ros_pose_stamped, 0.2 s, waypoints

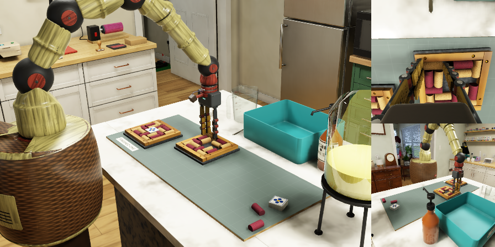R 582 -340 55, 0 0 -100, -37 -93 0, 44. Base. Camera -879 -1191 832, 76 51 -40, 54 -84 -5
pose: {position: {x: 0.5824, y: -0.3404, z: 0.0550}, orientation: {x: -0.982, y: 0.188, z: -0.001, w: 0.000}}
gripper: {position: 0.0442}
base: {forward: 0.0000, left: 0.0000, turn_left: 0.000}

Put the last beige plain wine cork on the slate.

pose: {position: {x: 0.5820, y: -0.3399, z: 0.0539}, orientation: {x: -0.982, y: 0.188, z: -0.002, w: 0.000}}
gripper: {position: 0.0563}
base: {forward: 0.0000, left: -0.0001, turn_left: 0.000}
